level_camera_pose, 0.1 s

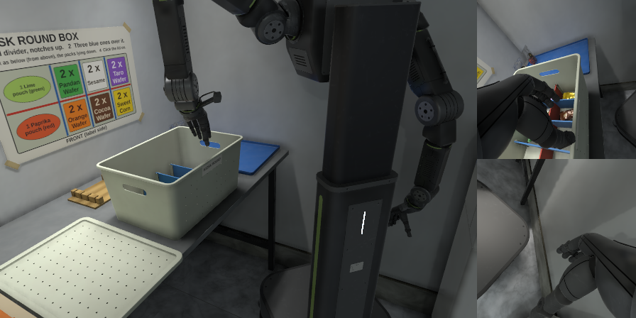R 571 745 988, 6 98 -20, -27 21 94, 81, tips 13 -10 103, 18 89 104, 3 90 105, -11 90 102, -24 88 86. L -102 326 883, 19 98 1, 7 -1 -100, 49, tips 12 -10 105, 17 -72 106, 3 -71 105, -10 -71 102, -23 -75 91. Base. Camera 1317, -1 41 91, 100 3 0
R643686497506598480473521594081t500500500i500500500m500500500r500500500l500500500 L475582471519598501507499400049t500500500i500500500m500500500r500500500l500500500 B500500500

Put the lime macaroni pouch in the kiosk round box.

L468578487517598503516500401041t500497500i500506500m500504500r500504500l500505500
